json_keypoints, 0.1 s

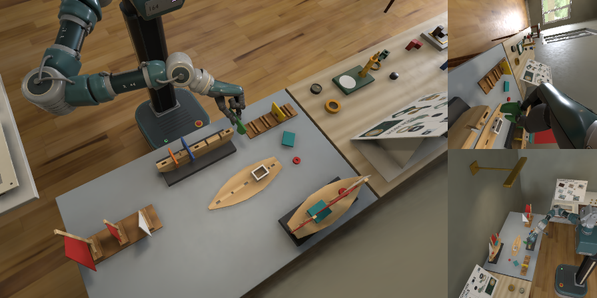R 552 9 167, 65 3 -76, 4 100 7, 0, tips 15 37 124, 16 53 126, 6 45 62, -10 42 56, -22 41 51. Base. Camera 874 -294 825, -34 29 -89, 55 83 6
{"arm": {"points": [474.2, 6.3, 258.2, 551.6, -0.6, 166.2, 552.5, 19.4, 167.6], "thumb": [14.8, 37.5, 124.3], "index": [16.3, 53.3, 125.9], "middle": [6.1, 44.9, 62.5], "ring": [-10.2, 41.8, 56.2], "little": [-21.6, 41.0, 51.2]}, "base": [0.0, 0.0, 0.000]}

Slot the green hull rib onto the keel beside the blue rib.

{"arm": {"points": [466.5, -45.8, 261.3, 544.2, -51.8, 169.5, 545.0, -31.8, 171.1], "thumb": [15.8, 48.6, 120.9], "index": [18.2, 42.1, 121.1], "middle": [6.1, 44.4, 62.6], "ring": [-10.3, 42.8, 55.6], "little": [-21.3, 41.5, 50.7]}, "base": [-0.1, 0.0, 0.000]}
